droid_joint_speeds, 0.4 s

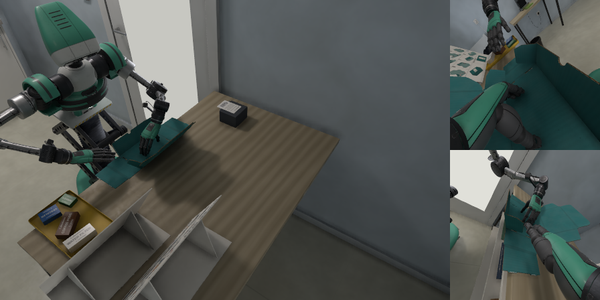R joints 78 90 -71 112 128 -56 -62, 450 -284 890, 8 17 -98, 35 92 18, 29, tips 55 104 74, 27 143 97, 4 153 102, -17 145 97, -40 123 85. L joints 60 20 -42 90 74 -86 -43, 514 -1 836, 0 -2 -100, 1 100 -2, 96, tips 16 9 123, 21 -106 124, 4 -106 125, -12 -107 122, -28 -104 102. Torso joints 179. Base. Camera 1517 -764 1931, -42 59 -69, 82 57 -1

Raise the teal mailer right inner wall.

[0.09, 0.54, -0.36, 0.21, 0.42, 0.34, -0.35, 0.70, 0.000, 0.000, 0.000, 0.000, 0.000, 0.000, 0.000, 0.000, 0.000, 0.000, 0.000, 0.000, 0.000, 0.000, 0.000, 0.01, 0.00, 0.00, -0.01, 0.00, 0.00, 0.00, 0.00, 0.000, 0.000, 0.000, 0.000, 0.000, 0.000, 0.000, 0.000, 0.000, 0.000, 0.000, 0.000, 0.000, 0.000, 0.000, -0.001, 0.000, 0.000, 0.000]
